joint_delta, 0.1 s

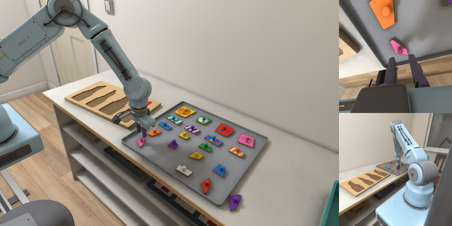R joints 24 50 -22 101 19 41 -69, 474 -327 64, -1 0 -100, -8 -100 0, 26. Torso joints 518. Base. Camera -9 -882 637, 64 53 -55, 66 -75 4

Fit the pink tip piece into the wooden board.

R519502524501480484446500
